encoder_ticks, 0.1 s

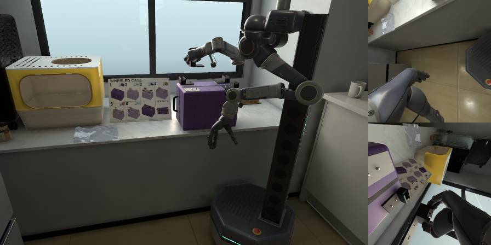R joints 19 62 -78 107 1 -98 0, 542 -92 1090, 54 -67 -51, 75 66 -6, 28, tips 14 23 124, 24 66 126, 7 67 125, -10 43 56, -22 42 51. L joints -13 -57 17 129 0 -63 -1, 128 306 812, -44 26 -86, -90 -4 44, 96, tips 15 12 123, 21 -106 124, 4 -106 125, -13 -107 122, -28 -104 102. Torso joints 638. Base. Camera -232 1310 1392, 46 -79 -41, -86 -51 3
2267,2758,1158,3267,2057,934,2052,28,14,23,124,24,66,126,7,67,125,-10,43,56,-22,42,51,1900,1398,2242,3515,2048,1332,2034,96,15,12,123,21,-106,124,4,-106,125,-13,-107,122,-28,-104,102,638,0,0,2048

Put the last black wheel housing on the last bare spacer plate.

2144,2744,1141,3209,2017,886,2115,13,17,51,115,22,50,120,6,55,120,-10,43,56,-21,41,52,1900,1398,2243,3515,2049,1332,2034,96,15,12,123,21,-106,124,4,-106,125,-13,-107,122,-28,-104,102,637,0,0,2048
